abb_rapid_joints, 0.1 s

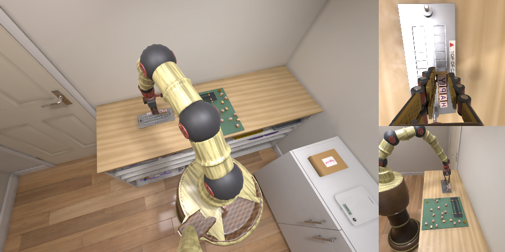R joints 4 42 27 78 -4 28 -69, 689 -55 76, 8 -4 -100, 93 -37 9, 21. Torso joints 402. Base. Camera 34 151 1015, 38 -30 -88, -62 -79 0
MoveAbsJ [4.1,41.8,27.1,78.4,-4.1,27.7,-68.9], vmax, fine, tool0;
g_MoveTo 21.3;
Set_torso [401.9];
Set_base [0.0,0.0,0.0];

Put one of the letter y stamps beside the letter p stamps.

MoveAbsJ [4.1,42.0,27.1,78.3,-4.0,27.5,-69.0], vmax, fine, tool0;
g_MoveTo 16.7;
Set_base [0.1,0.0,0.0];
